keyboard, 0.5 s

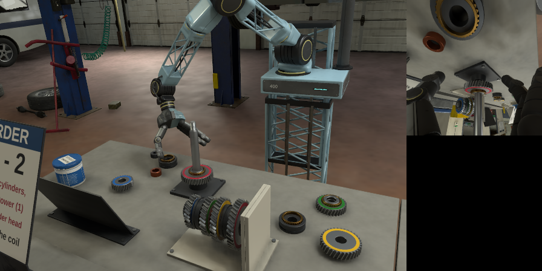R -144 613 1279, 19 82 -54, 94 1 35, 123, tips 0 -75 176, 30 123 159, 0 70 178, -30 124 157. Base. Camera 1628, -3 40 92, 100 7 0

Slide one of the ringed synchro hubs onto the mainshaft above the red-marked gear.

> a51 f26 w69 e6 x25 thumb 0 8 0 middle 0 -9 0
